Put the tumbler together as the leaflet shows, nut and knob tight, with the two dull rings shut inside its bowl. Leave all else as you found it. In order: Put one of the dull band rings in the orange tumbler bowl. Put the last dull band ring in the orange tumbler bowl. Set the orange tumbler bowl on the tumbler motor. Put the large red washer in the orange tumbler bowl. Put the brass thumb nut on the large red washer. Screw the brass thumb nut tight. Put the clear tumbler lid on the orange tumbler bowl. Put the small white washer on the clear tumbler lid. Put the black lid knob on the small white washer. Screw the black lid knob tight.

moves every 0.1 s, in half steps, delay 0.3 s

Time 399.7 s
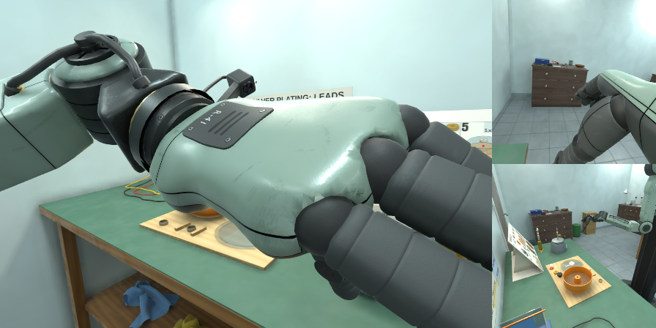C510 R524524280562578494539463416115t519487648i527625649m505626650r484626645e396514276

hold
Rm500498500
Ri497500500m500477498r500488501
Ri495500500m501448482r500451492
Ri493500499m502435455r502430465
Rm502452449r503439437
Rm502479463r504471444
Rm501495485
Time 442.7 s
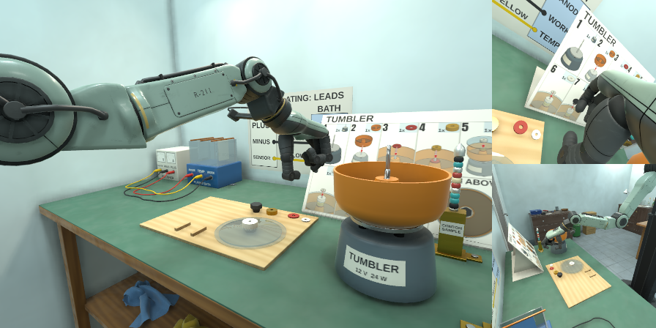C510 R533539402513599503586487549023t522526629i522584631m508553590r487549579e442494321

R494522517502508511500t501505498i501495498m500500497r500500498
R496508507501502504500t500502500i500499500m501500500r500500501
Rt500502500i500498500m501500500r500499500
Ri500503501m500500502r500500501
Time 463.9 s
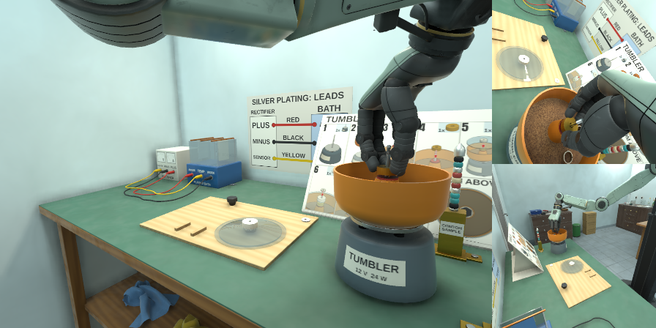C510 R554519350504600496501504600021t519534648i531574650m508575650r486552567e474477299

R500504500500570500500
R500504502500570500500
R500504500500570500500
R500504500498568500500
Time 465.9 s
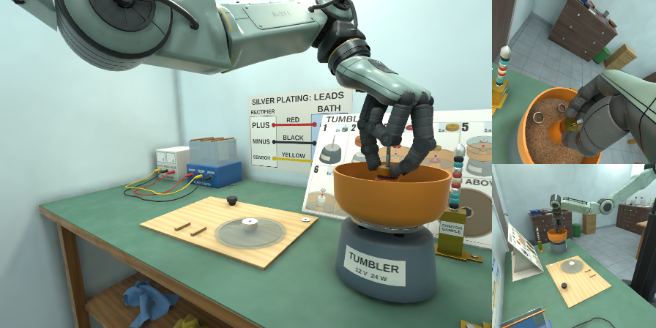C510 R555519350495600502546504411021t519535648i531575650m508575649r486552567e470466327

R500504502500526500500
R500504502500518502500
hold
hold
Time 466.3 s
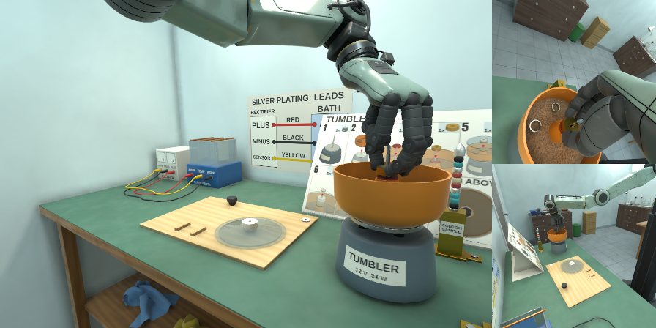C510 R555519350496600503521503402021t519535648i531575650m508575649r486552567e476452330

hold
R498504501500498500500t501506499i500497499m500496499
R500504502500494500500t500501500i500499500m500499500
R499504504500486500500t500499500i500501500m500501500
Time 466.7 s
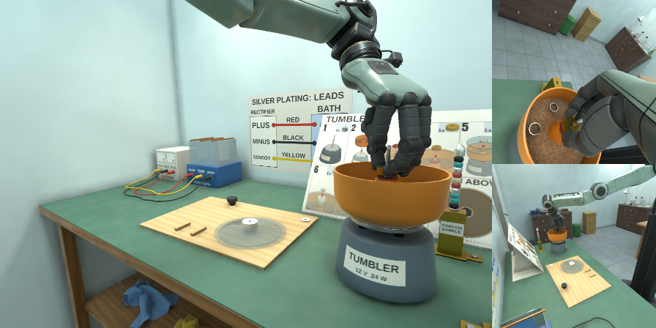C510 R555519350495600502516503401021t519535648i531575650m508575649r486552567e478448331

R499504504500476498500
R500504502500468498500t500499500i500501500m500501500
R500502502500462498500t500498500m500501500
R500500502499458498500t500496500i500503500m500504500
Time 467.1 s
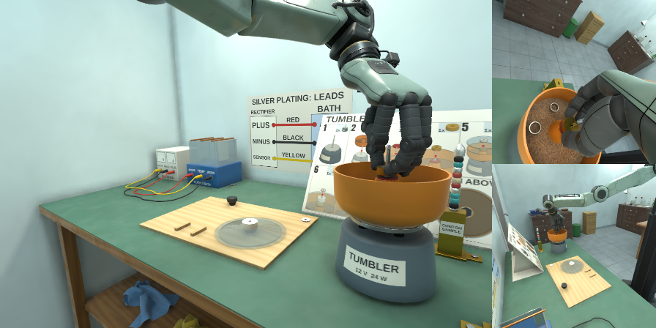C510 R555519351496600502524503403024t519534648i531577650m508577650r486552567e474458329

R498500501499450498500i499503500
R498500500499442496500t500498500
R499500498501438496500i500502500r500499502
R499500498501432496500r500497507
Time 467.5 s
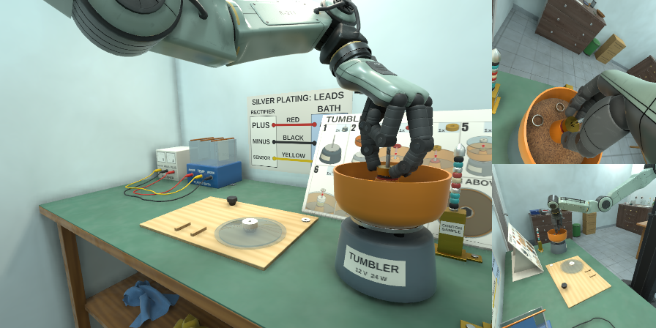C510 R555519351496600500552502415029t519531648i531579650m508580650r486552567e466473325

R499502498501428496500m500501500r500497509
R499502498503430497500i500501500r501498508
R498500500502430499500r500500506
R500500500502430500500
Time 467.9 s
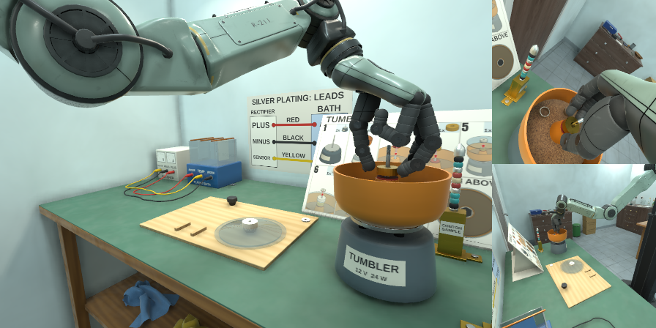C510 R554519351499600499587500451032t519530648i531581650m508581650r486549571e457487315

R500500498502432500500
R500500498502434500500r500500501
R500502498502436500500
R500500500502436500500
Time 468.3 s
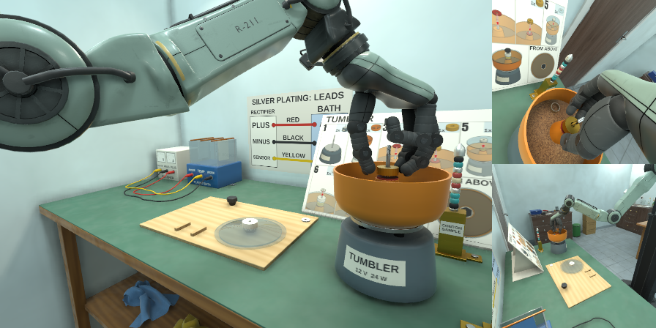C510 R554519351500600499600500503033t519530648i531582650m508582650r486549579e454493306

R500500500502434500500
R502498499502434500500
R502500499502434500500
R500500498501434502500
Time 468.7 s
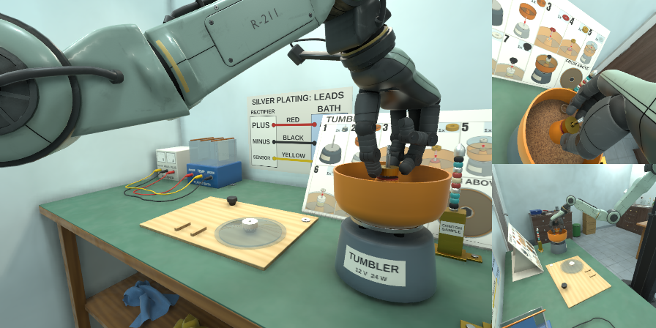C510 R554520351501600499586500551033t519530648i531582650m508582650r486549579e457493300

R500500498501432502500
R502498500501432502500
R500500500501434502500
R500500498501436502500
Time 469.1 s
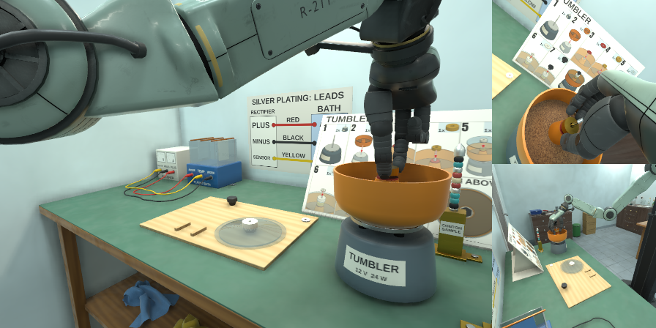C510 R554520350501600499549500587033t519530648i531582650m508582650r486549579e466486297

R500498500501452502500
R500496500500478502500
hold
R498498500500500500500
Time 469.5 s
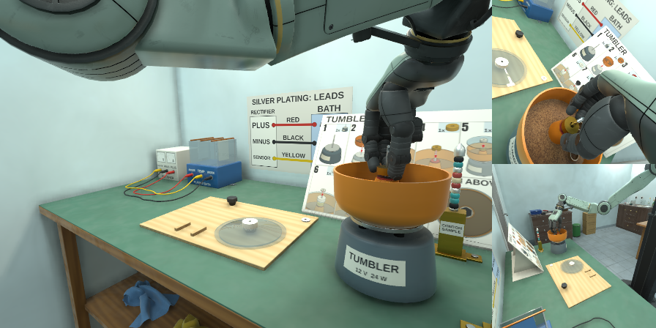C510 R555520350500600500502500600033t519530648i531582650m508582650r486549579e478473298

hold
Rt500502500i500496500m500497500
Rt500504500i500494500m500495500
hold
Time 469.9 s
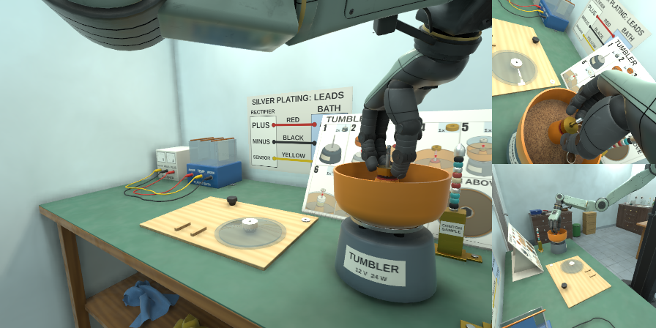C510 R554519350500600500496500600033t519530648i531582650m508582650r486549579e478473298

Rt500504500i500494500m500495500
Rt500498500i500497500m500495500
Ri500499499m500495500
Rt501503500i500497499m500500499
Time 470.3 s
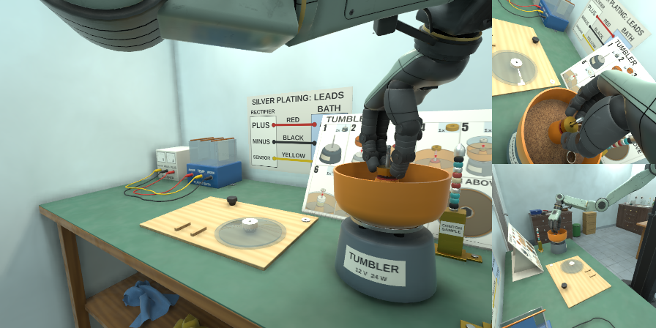C510 R555519350500600500497500600026t519533648i531577650m508578650r486549579e478473298

Rt501509498i499495498m500498498r500500498
Rt501511498i499494499m500497498r500500496
Rt501509498
R500500500500514500500r500500497
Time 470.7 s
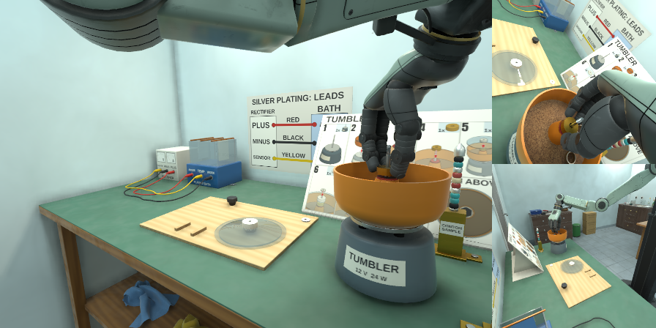C510 R555519351500600500497500600024t519532649i531575650m508575650r486549579e478473298

R500500500500542500500i499494498r500500497
R498500500500560500500t501509498m500496499r500500497
R498500500500568500500t501510498i499493498r500501497
R498500500500572500500t502512497m500495498r500501497
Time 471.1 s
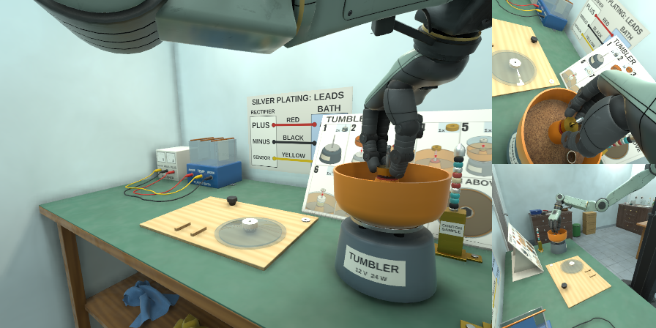C510 R555519350500600500506500600022t519534648i531575650m508575649r486549575e475477298

R498500500500574498500i499492498r500501497
R498500500499572498500r500501497
R498500501498570500500r500501497
R498502501500570500500r500501498
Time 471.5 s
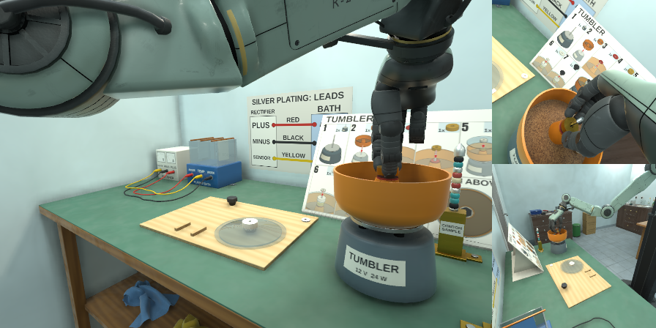C510 R555520350499600501556500583022t518534648i531575650m508575650r486550571e462489298

R500500502500570500500
R498500501498570500500
R498500501498570500500
R500500502498570500500
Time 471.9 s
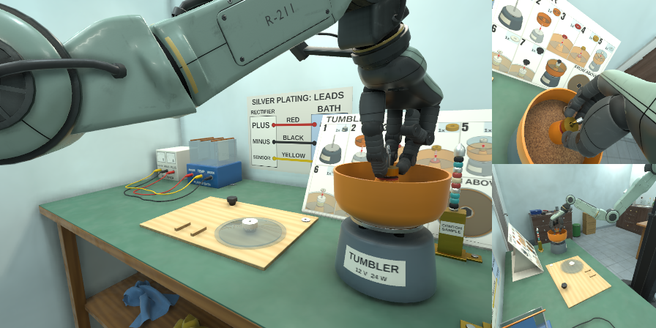C510 R554520350500600501591500542021t518534648i532575650m508575649r486551568e455494302

R499500504498572500500
R497500503498574501500
R499500504498576501500
R499502504498576501500
